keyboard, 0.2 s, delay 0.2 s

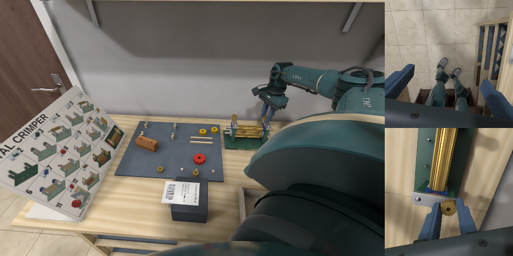R 328 466 613, 0 100 0, -36 0 93, 25. L -466 296 -59, 0 100 0, 32 0 95, 110. Base. Head -42 41. Camera 594, 0 66 75, 100 0 0

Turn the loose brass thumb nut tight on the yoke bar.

R> e12 x24
